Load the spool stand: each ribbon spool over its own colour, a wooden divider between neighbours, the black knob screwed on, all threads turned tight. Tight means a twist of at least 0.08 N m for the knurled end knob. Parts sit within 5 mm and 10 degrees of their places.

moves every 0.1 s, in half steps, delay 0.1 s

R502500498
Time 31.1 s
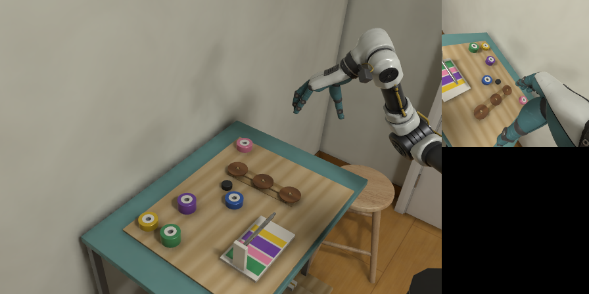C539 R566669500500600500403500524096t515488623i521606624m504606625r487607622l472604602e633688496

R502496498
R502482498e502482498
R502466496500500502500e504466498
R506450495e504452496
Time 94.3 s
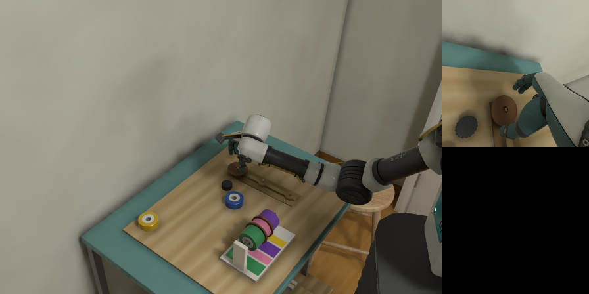C539 R515739533500600500472500596076t515501625i524592625m506592625r490540566l478540559e592707472

hold
R502510498
R502520496
R502532496
R500534498
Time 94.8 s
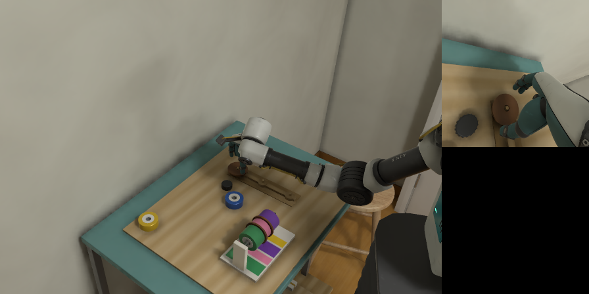C539 R516742533500600500472500596076t515501625i524592625m506592625r490540566l478540559e592708471

R502532498
R500522498500500502500t500504500i500494500m500495500
R500512498t500510500
R500506498i500494500m500495500
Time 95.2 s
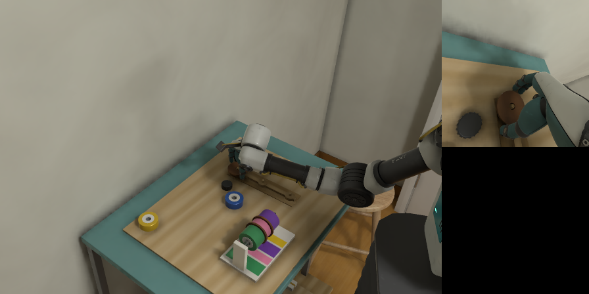C539 R515748533500600500472500596067t515505625i524587625m506589625r490540566l478540559e593709470

R502504498t500503500i500496500m500495500
Rt500499500i500498500m500499500
Rt500505500i499496500m500498499r500500499l501500499
Rt501511499i499495500m500497499r500500497l501500497
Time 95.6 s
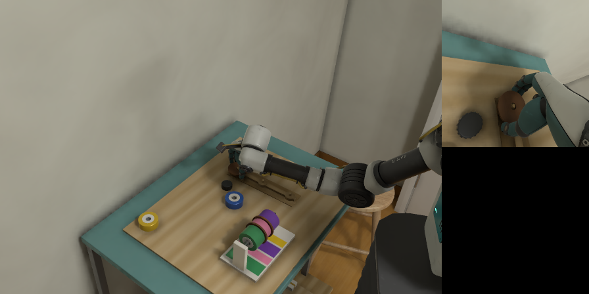C539 R515748533500600500472500596063t515507625i524585625m506586625r490540566l478540559e593709470

Rt501513499i499494500m500495499
Rt501513499i500492500m500493499r500500497l500500498
Ri500491500m500492499r500500497l500500498
Rt500513499l500500498
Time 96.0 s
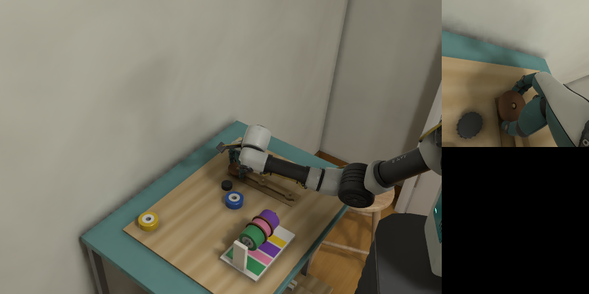C539 R516748533500600500472500596060t515509624i524585625m506585625r491540562l479540556e593709470

R500498498r499500497l501501498
R500494498
R500484498t501514499r500501497l500501498
R502470498498500502500
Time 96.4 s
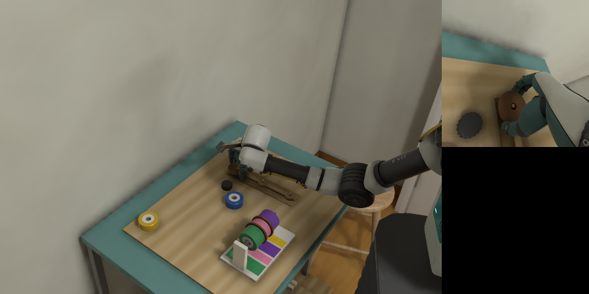C539 R515747533500600500472500596060t515509624i524584625m506585625r490540559l479541554e593709470

R503462494491500507500
R508464485477504514500r499501499l500501498
R515470472464508522500
R520476458454510523500
